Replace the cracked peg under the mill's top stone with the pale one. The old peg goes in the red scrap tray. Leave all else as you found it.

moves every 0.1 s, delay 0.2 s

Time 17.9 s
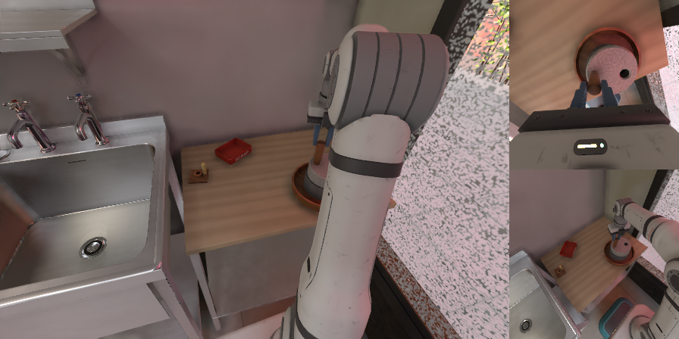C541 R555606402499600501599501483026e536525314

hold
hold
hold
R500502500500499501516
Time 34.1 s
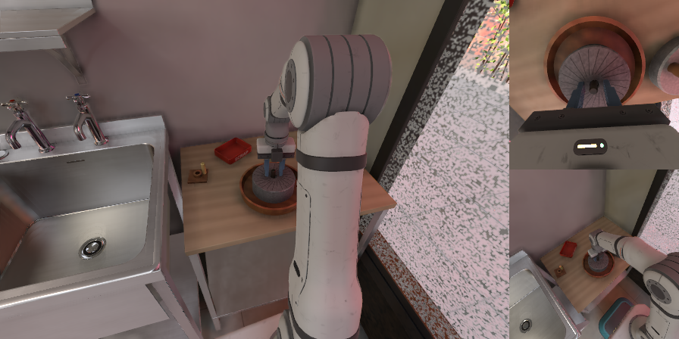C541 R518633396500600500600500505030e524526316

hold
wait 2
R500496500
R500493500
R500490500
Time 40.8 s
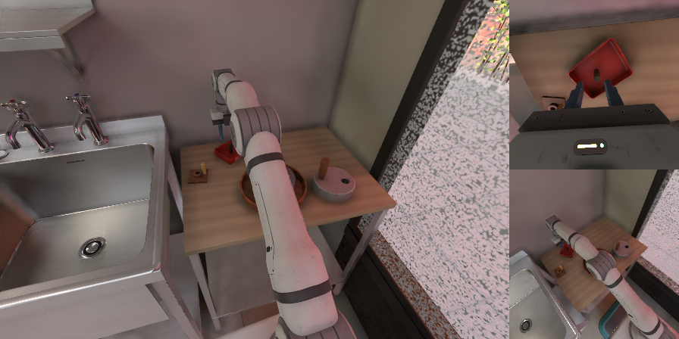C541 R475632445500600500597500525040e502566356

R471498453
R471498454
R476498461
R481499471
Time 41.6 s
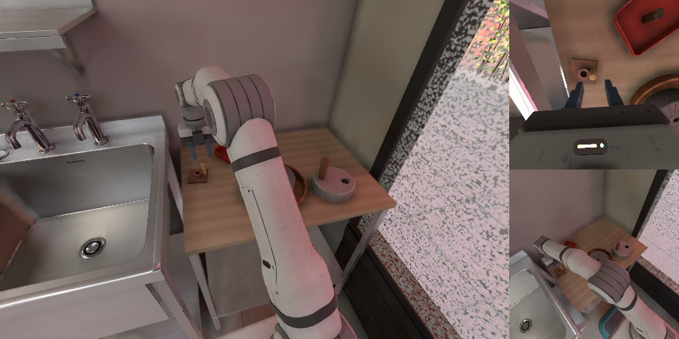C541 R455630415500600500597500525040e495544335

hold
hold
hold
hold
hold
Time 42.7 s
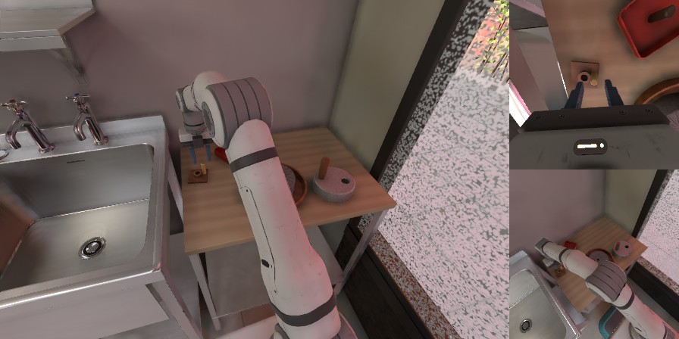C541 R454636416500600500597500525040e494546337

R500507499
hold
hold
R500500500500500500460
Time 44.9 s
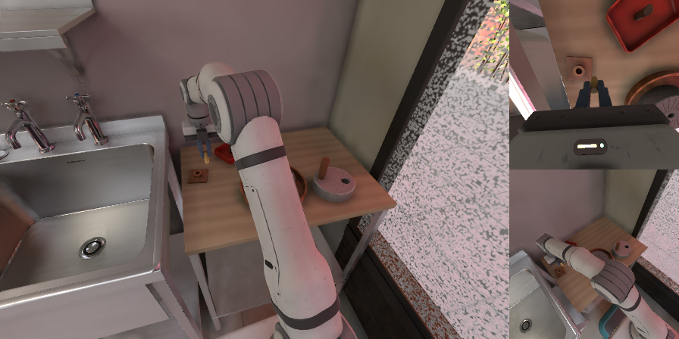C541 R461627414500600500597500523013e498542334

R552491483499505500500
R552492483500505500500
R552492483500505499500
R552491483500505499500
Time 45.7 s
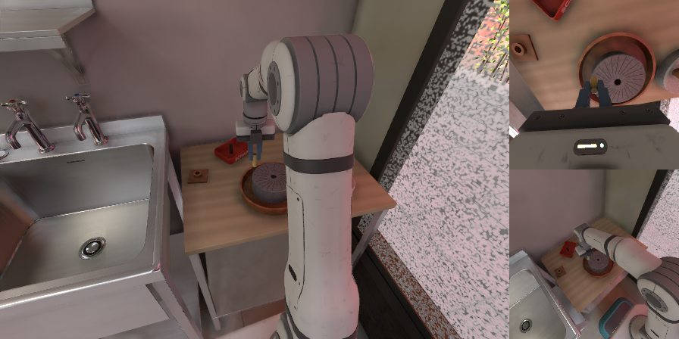C541 R505619399499600501600501509013e519526315

R521507493
R510512497
R504513499
R500509500
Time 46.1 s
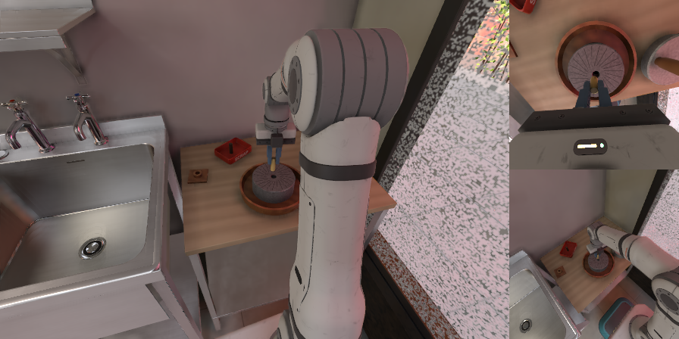C541 R517620395500600500600500505013e524524310

hold
hold
R500500500
hold
hold
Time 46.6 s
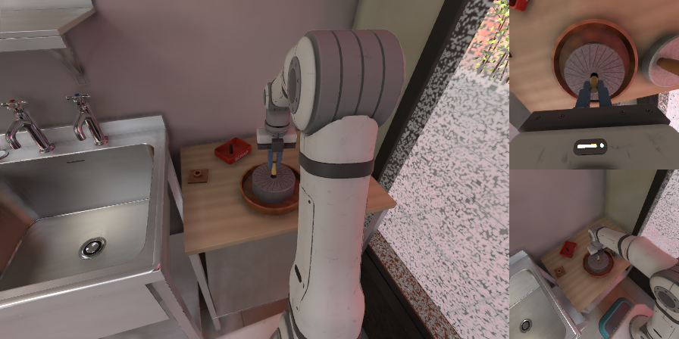C541 R518624395500600500600500505013e524524312

hold
R500503501
R501507501
R501509501
R500508500
R500508499
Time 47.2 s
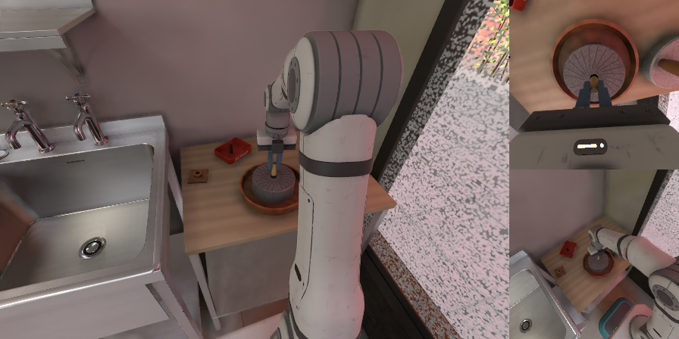C541 R518626395500600500600500505013e524525312

R500509500
R500510500
R500513500
R500514499
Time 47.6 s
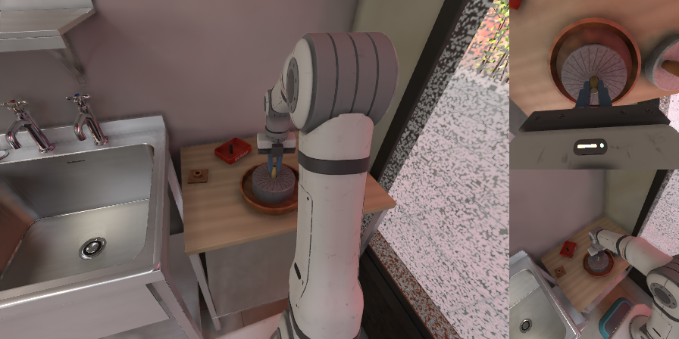C541 R518629396500600500600500505013e524525314

R500514499
R500511500
R500508500
hold
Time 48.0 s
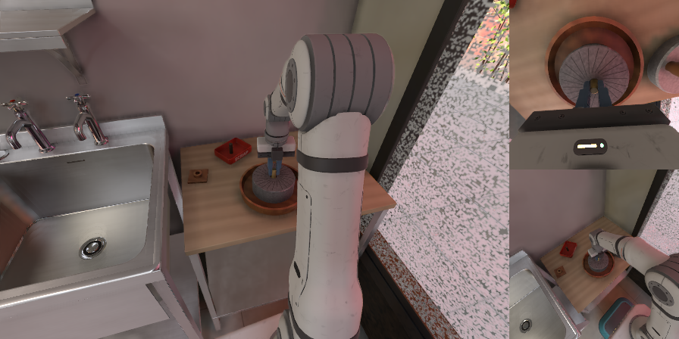C541 R518632396500600500600500505013e524526316

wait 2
R500508499
R500510499
R500511500
R500511500
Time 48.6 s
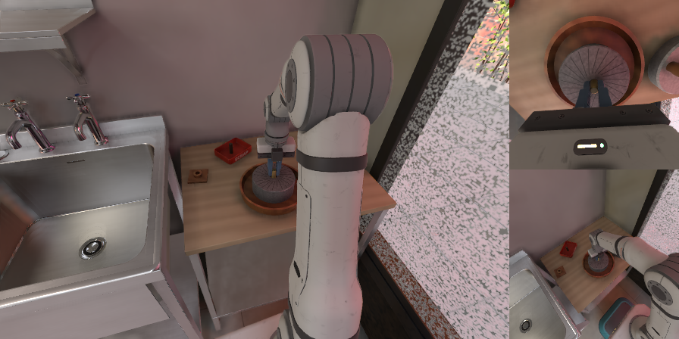C541 R518632396500600500600500505013e524526316

hold
R500512500
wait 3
R500508500
R500505500
R500502500
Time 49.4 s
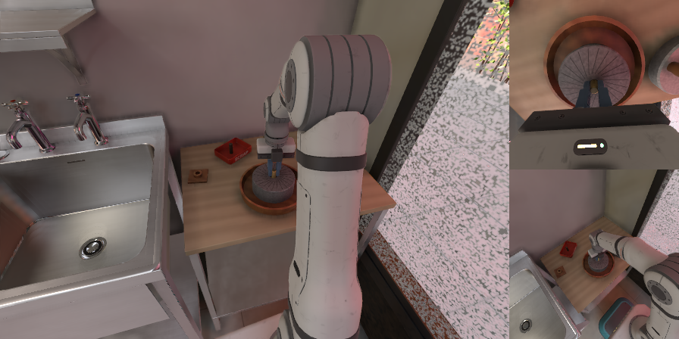C541 R518633396500600500600500505013e523526317

R500499500
R500498500
hold
hold
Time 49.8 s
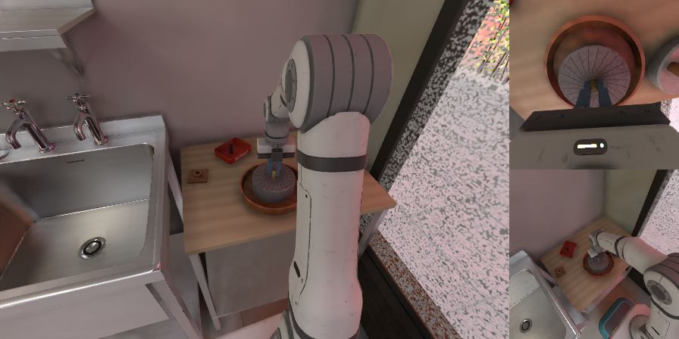C541 R518633395500600500600500505013e524526316

hold
hold
R500500500
hold
hold
hold
R500500500500500500511
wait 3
R500497499500500500528
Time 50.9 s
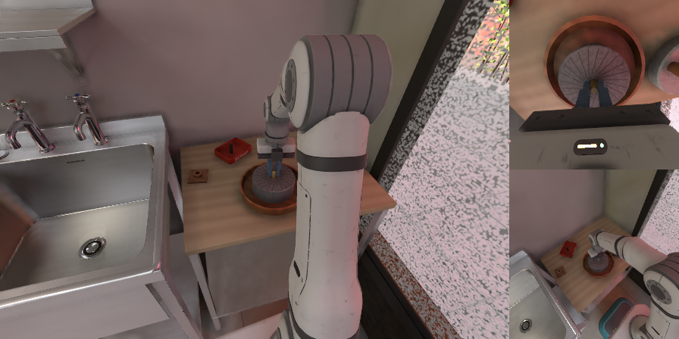C541 R518633396500600500600500505019e524526316

R500490499
R501481500
R504472501
R512469502500501501500
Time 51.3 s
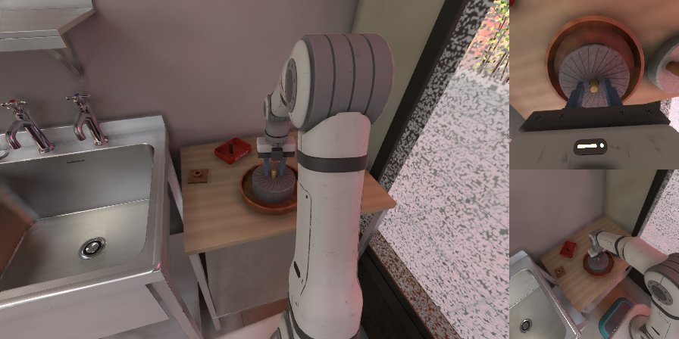C541 R518631395500600500600500505042e524526315

R527476503500504501500
R540486505500507500500
R549491507500508499500
R553493507500508499500
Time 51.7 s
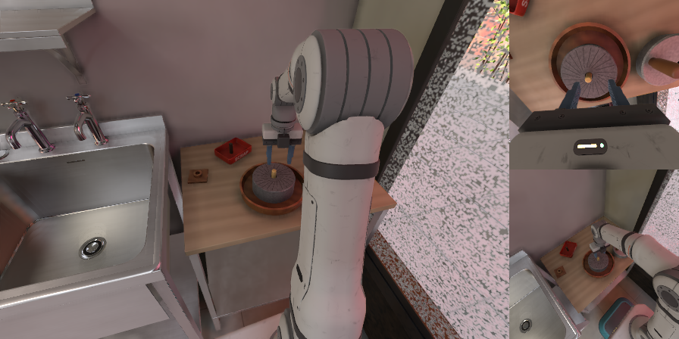C541 R524620396499600500600501503052e526524311

R555494507500507500500
R552495506500507500500
R544495506500506500500
R532497504500505499500
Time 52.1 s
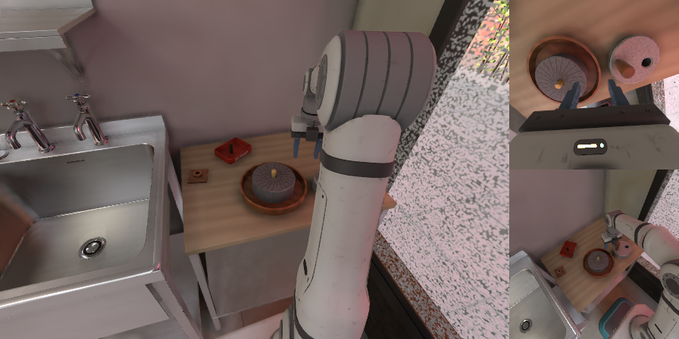C541 R545616399499600500600501491052e533525313

R517502502
R507505501
hold
hold
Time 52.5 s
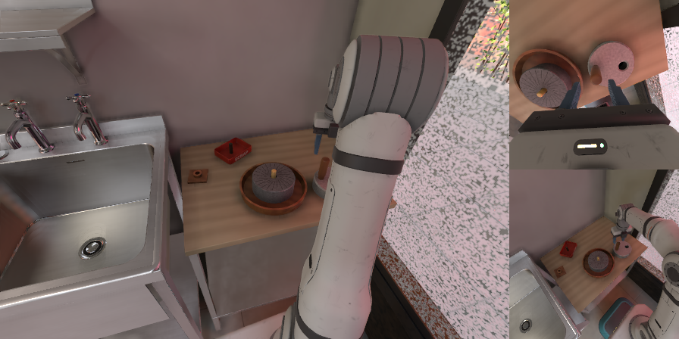C541 R560615401499600500599501484052e537527315

hold
hold
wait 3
R500506500
R500513500500499500500
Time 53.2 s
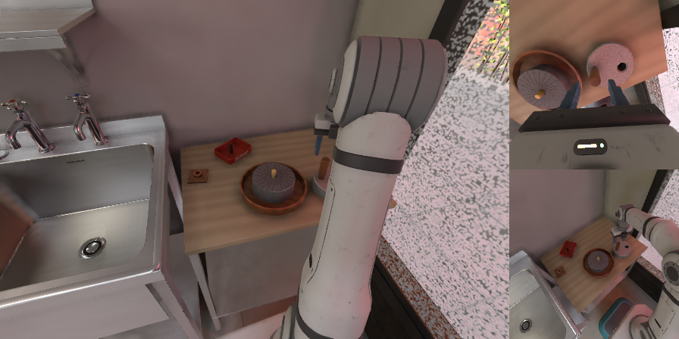C541 R560616401500600500599500484052e538527316

R500523500
R500531500500499500500
R500535500
R500534499
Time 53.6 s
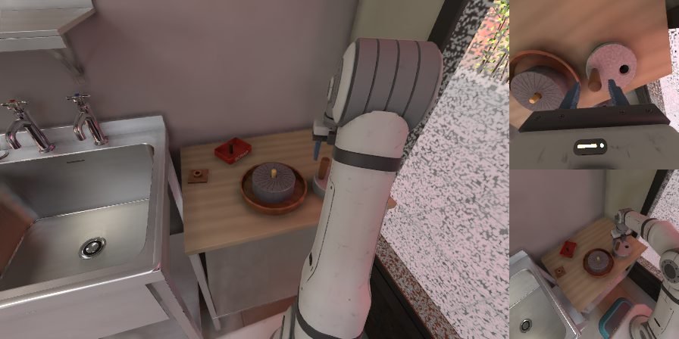C541 R560623401500600500599500485052e538528318

R500527499
R500517500
R500508500
hold
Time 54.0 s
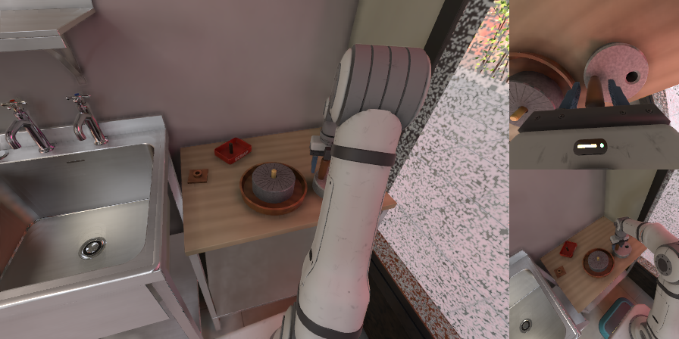C541 R560636401500600500599500486052e539531323

R500500500
R500500500500500500460
R500500500500500500460
R500499500500500500460
hold
R500500500500500500460
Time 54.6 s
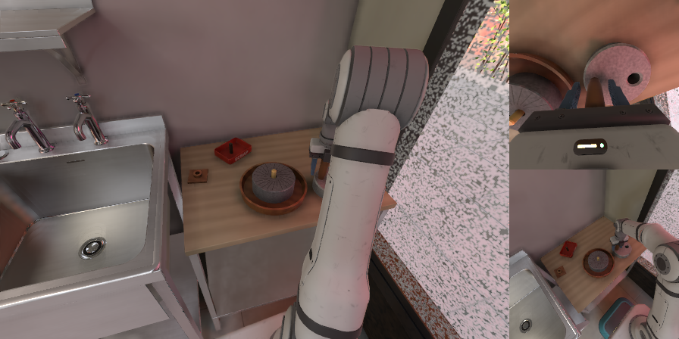C541 R560638401500600500599500485052e540531324

R500500500500500500465
hold
hold
hold
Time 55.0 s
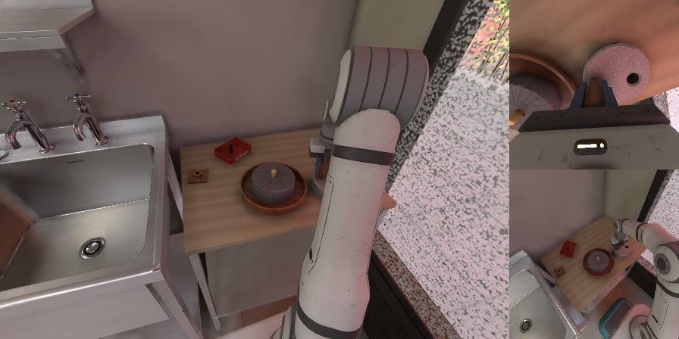C541 R560638401500600500599500486026e540531324

hold
R499495500
R499489500
R500476500
R501462500
R503452500
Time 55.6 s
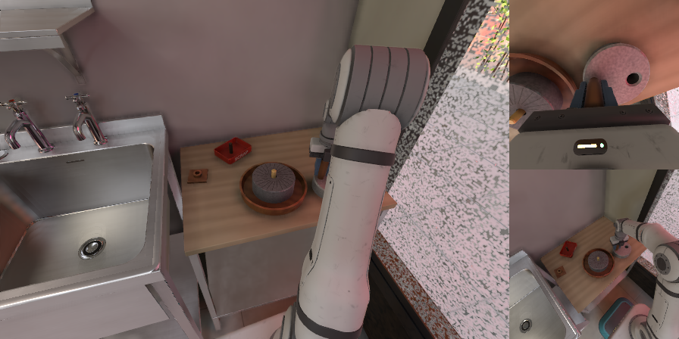C541 R559637400498600500599502486026e539531323

R502443500
R501446500
R502454500
R501468499
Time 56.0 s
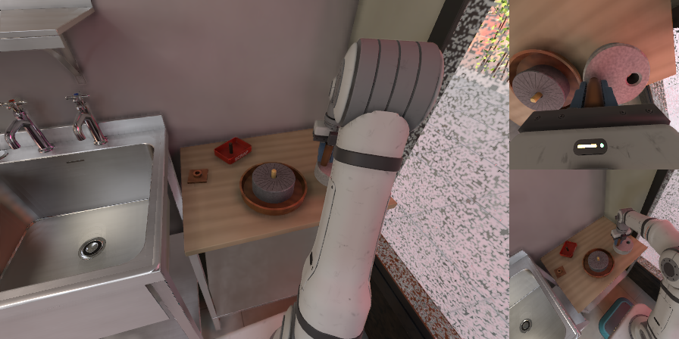C541 R560619401497600499599503485026e539528317

R501477500
R501485499
hold
hold
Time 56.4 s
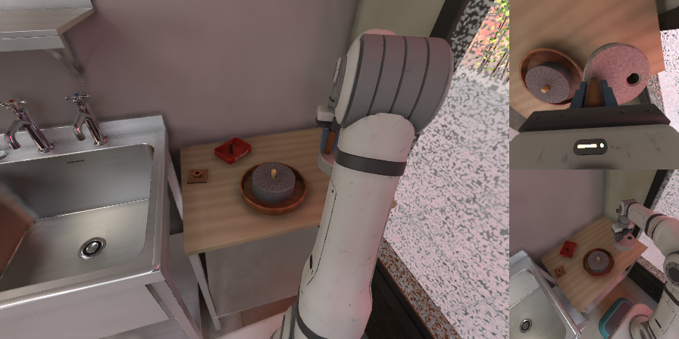C541 R560610401497600500599503486026e538526314

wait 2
R501492498499500495500
hold
R497492498
R491491498
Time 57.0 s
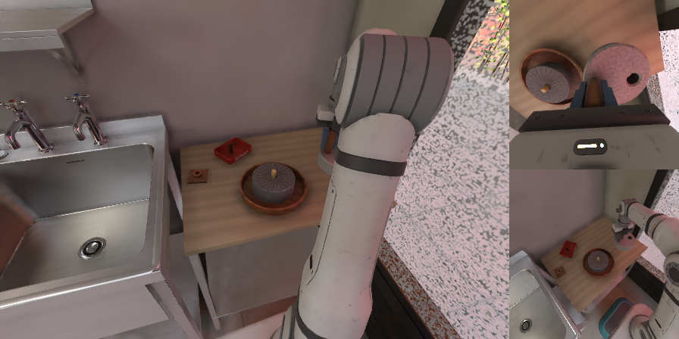C541 R560610401498600500599502485026e537526314

R480491497500500496500
R467490496
R456490495
R450490494
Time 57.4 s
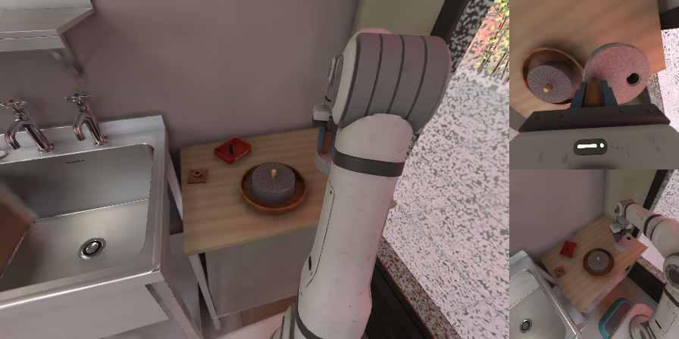C541 R556610400499600500599501485026e536526313

R448491494
R447491494
R447490494
R448490494
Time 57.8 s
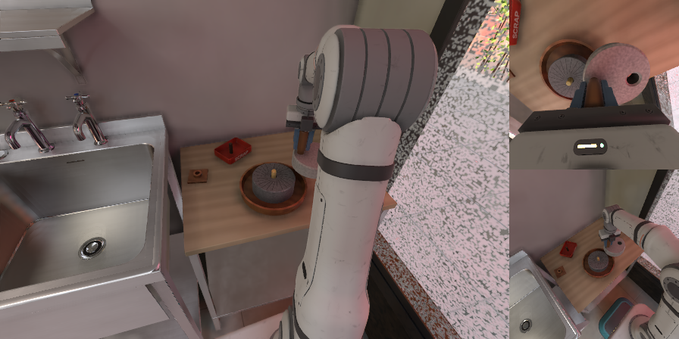C541 R536609399499600500599501485026e529524309

R454491495
R463491496
R477494497
R489499497
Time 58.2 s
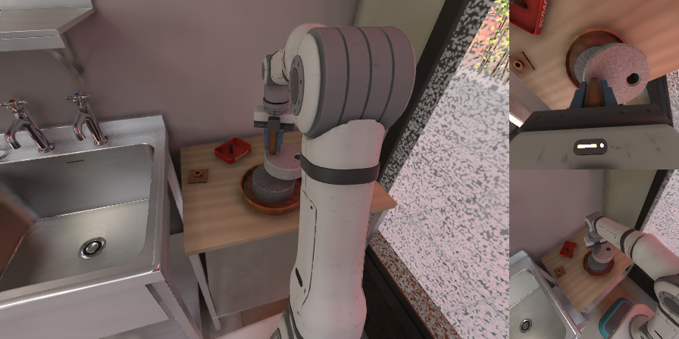C541 R514608397499600500599501485026e523523308

R498500498
R501497498
hold
hold
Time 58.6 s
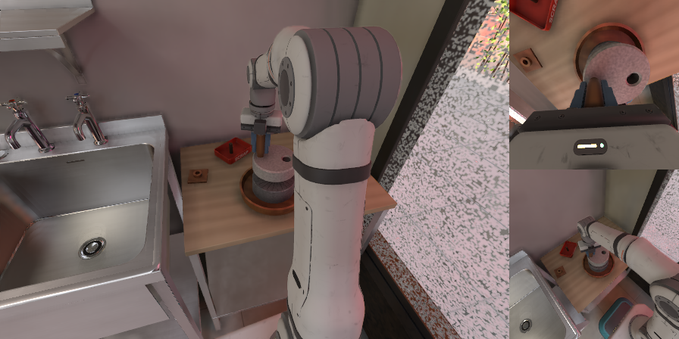C541 R507610397499600500599501485026e521523308

hold
hold
R501492499499500496500
hold
hold
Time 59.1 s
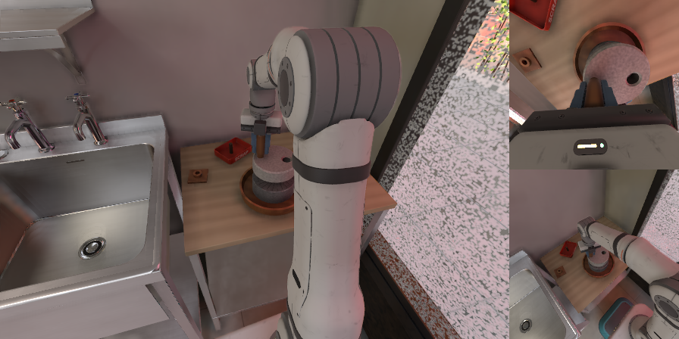C541 R507610397499600500599501485026e521523308

hold
hold
hold
R502491498
R502491497
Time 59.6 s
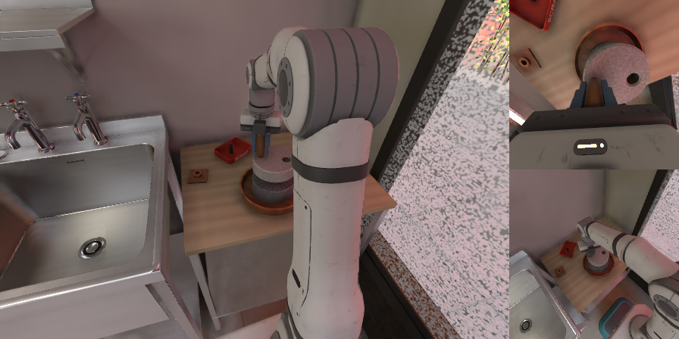C541 R507611397500600500599500485026e521524309

R502491497
hold
hold
R501496499
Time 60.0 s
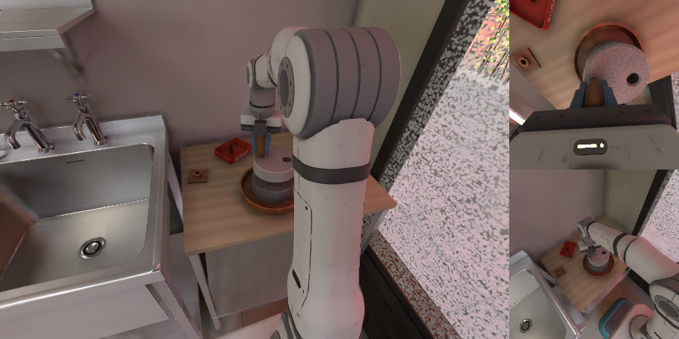C541 R507610396500600500599500485026e521523308

R500500499
R500502499
R501501499
R502502498
R501504498
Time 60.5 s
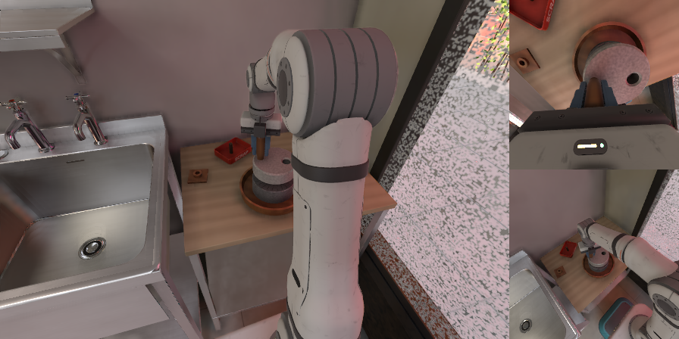C541 R507613397499600500599501485026e521524309

R500504498
R501502498
R502500498
R501499498
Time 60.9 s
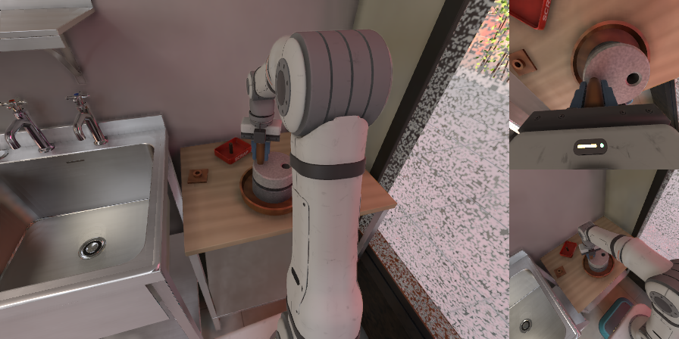C541 R507618397499600500599501485026e521524311

hold
hold
hold
hold
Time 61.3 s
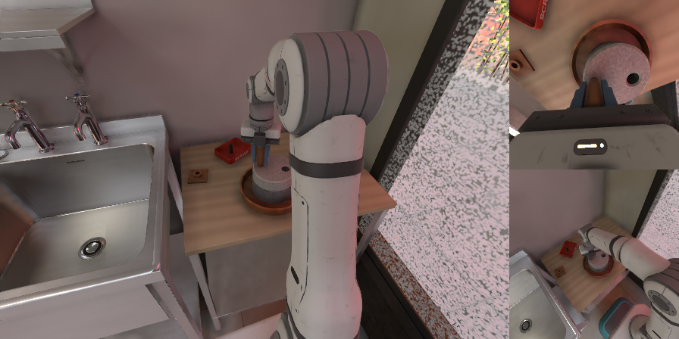C541 R507620397500600500599500485026e520525312

R501495499
hold
hold
R500492499
hold
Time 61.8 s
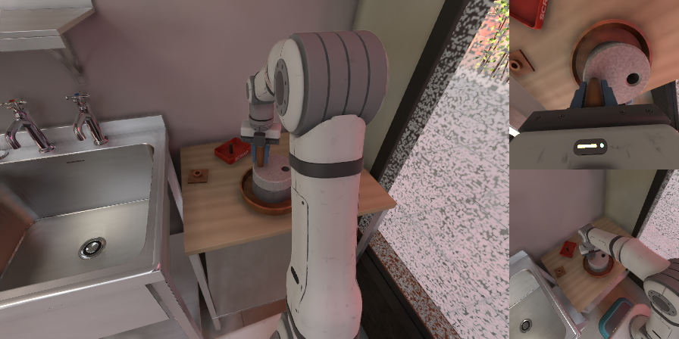C541 R507620397500600500599500485026e520525312

hold
hold
R501499499500500500510
R501499499500500500509
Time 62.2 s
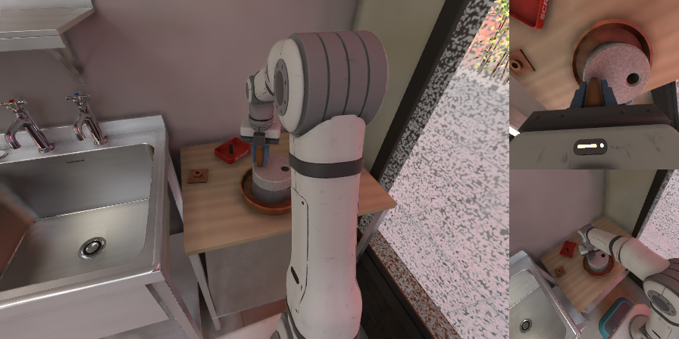C541 R506620397500600500599500485026e520525312

hold
R500502499
R500501499500500499527
R501497499500500500500
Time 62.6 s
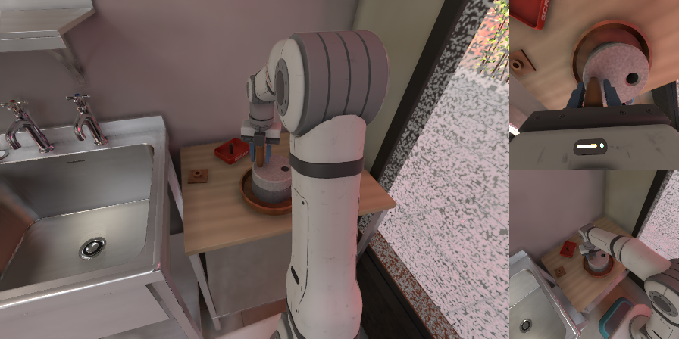C541 R507620397499600500599501485035e521525312

R501492499
R501480499
R501466500
R501456500
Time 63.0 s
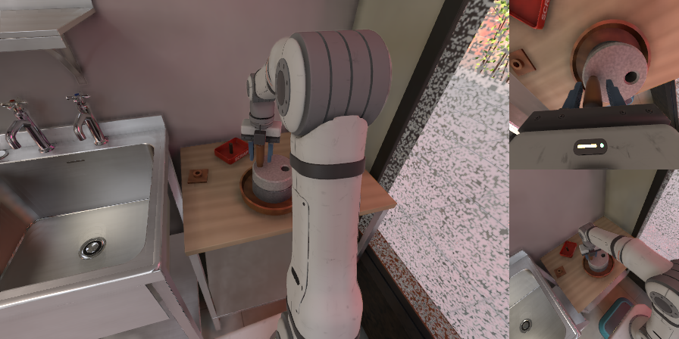C541 R507617397499600500599501485049e521525311

R501452500
R501457495
R503466489
R504478486
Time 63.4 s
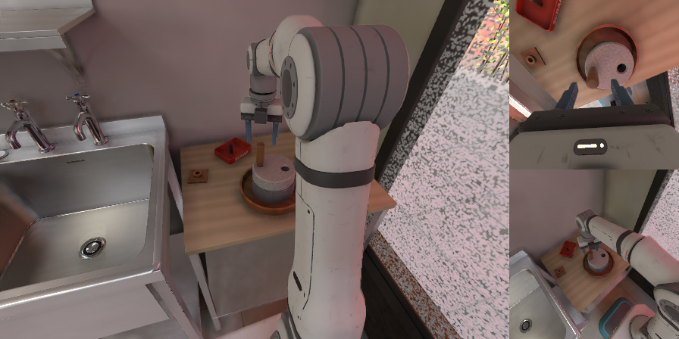C541 R507599397499600500599501485062e521523307

R504487487
R502495491
R501498496
hold
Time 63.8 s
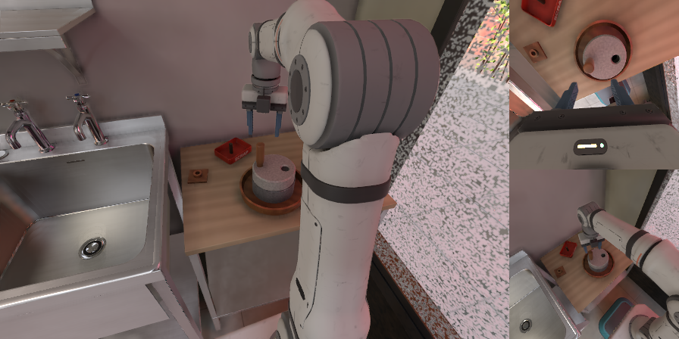C541 R509591391499600500599501485062e523521300

hold
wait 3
R499500501
hold
R499500501
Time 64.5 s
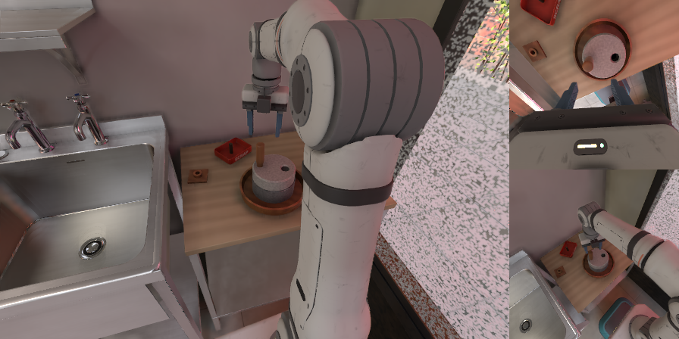C541 R509590391499600500599501485062e523520299

hold
R500500500
hold
hold
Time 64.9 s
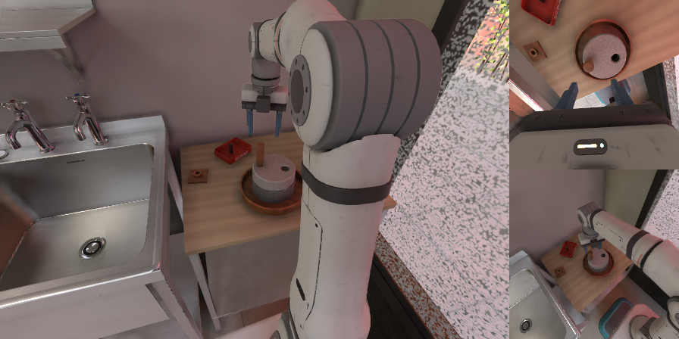C541 R508591391499600500599501485062e523520300

hold
hold
hold
hold
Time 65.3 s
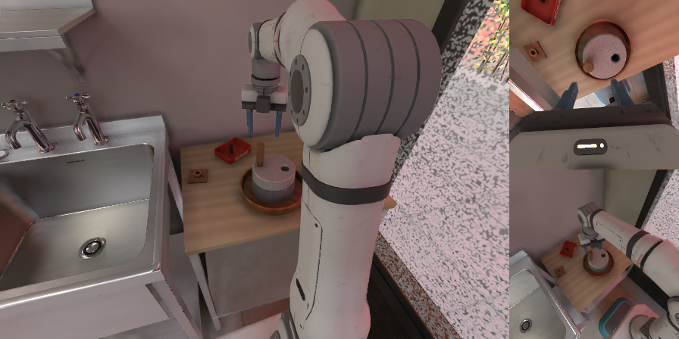C541 R508591391499600500599501485062e523520300

hold
hold
hold
hold
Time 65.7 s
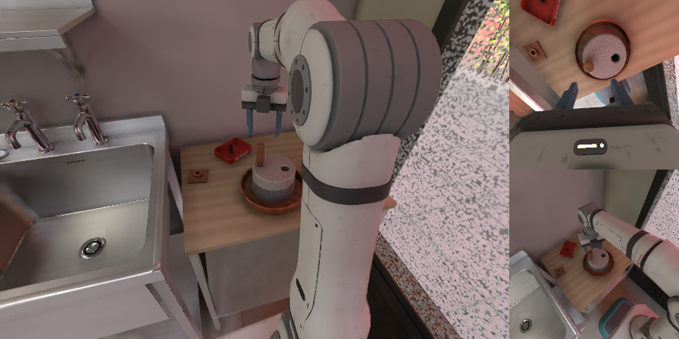C541 R508591391499600500599501485062e523520300

done
